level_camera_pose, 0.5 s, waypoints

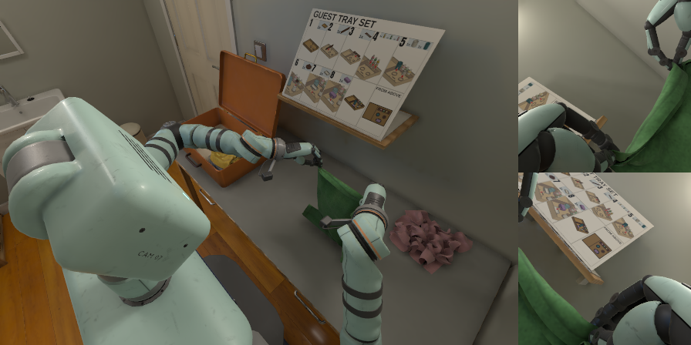R 245 494 366, 31 82 48, 45 -57 69, 0, tips 13 38 102, 19 46 104, 7 46 104. L 130 496 499, 57 82 7, -82 57 -10, 0, tips 13 -45 100, 18 -50 106, 4 -35 99. Base. Camera 836, -5 72 69, 100 7 0
R561623341531582548545443569000t500500500i500500500m500500500 L533624375557582507418557490000t500500500i500500500m500500500 B500500500

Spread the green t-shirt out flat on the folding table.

R562624341t505529480i497477487m498490495 L533624374t505475482i498529485m500501499
